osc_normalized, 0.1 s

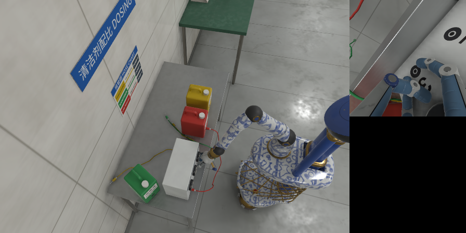R 554 214 860, 42 10 -90, 88 19 43, 38, tips 0 29 102, 23 13 147, -22 12 147. Base. Camera 420 863 2559, 21 -48 -85, -95 -29 -8

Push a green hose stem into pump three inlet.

[0.000, 0.000, 0.000, 0.000, 0.000, 0.000, 0.39, 0.000, 0.000, 0.000, 0.000, 0.000, 0.000, 0.000, 0.000, 0.000, 0.000, 0.000, 0.000]
